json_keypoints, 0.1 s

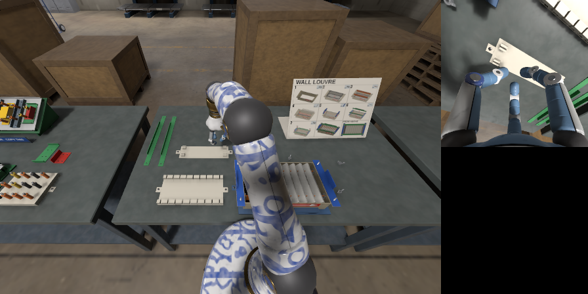R 573 168 970, 1 0 -100, 0 100 0, 24, tips 0 -21 147, 17 10 146, -17 10 146. Base. Head 0 49. Camera 18 150 1546, 66 0 -75, 0 -100 0
{"arm": {"points": [571.9, 168.2, 1090.3, 572.6, 146.4, 970.3, 572.5, 190.2, 970.3], "thumb": [0.0, -20.6, 146.9], "index": [17.1, 9.8, 146.3], "middle": [-16.8, 9.5, 146.2]}, "base": [0.0, 0.0, 0.000], "head": [0.002, 0.851]}

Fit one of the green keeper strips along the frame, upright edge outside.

{"arm": {"points": [571.8, 169.5, 1090.0, 572.4, 147.6, 970.0, 572.4, 191.4, 969.9], "thumb": [0.0, -21.0, 146.6], "index": [17.0, 10.2, 146.2], "middle": [-16.3, 9.7, 146.7]}, "base": [0.0, 19.3, 0.000]}
